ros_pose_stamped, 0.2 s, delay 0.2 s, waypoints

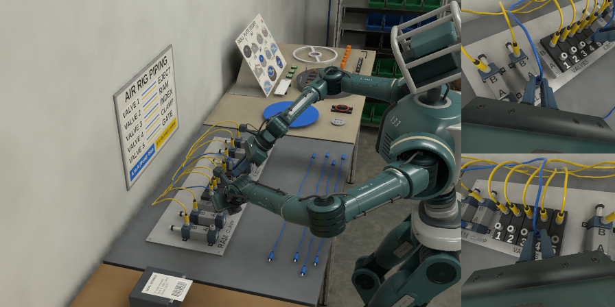R 613 1 87, 61 27 -74, 41 -91 1, 12. L 599 212 85, 47 -47 -75, -71 -70 0, 12. Base. Camera 146 1530 1129, 26 -81 -52, -96 -29 -2
right_pose: {position: {x: 0.6128, y: 0.0013, z: 0.0871}, orientation: {x: -0.912, y: -0.199, z: -0.351, w: 0.073}}
right_gripper: {position: 0.0115}
left_pose: {position: {x: 0.5991, y: 0.2119, z: 0.0852}, orientation: {x: 0.863, y: -0.361, z: 0.326, w: 0.135}}
left_gripper: {position: 0.0115}
base: {forward: 0.0000, left: 0.0000, turn_left: 0.000}

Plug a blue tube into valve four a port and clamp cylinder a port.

right_pose: {position: {x: 0.6113, y: 0.0017, z: 0.0650}, orientation: {x: -0.918, y: -0.198, z: -0.336, w: 0.075}}
right_gripper: {position: 0.0000}
left_pose: {position: {x: 0.5976, y: 0.2118, z: 0.0631}, orientation: {x: 0.867, y: -0.363, z: 0.313, w: 0.132}}
left_gripper: {position: 0.0000}
base: {forward: -0.0006, left: 0.0002, turn_left: 0.000}
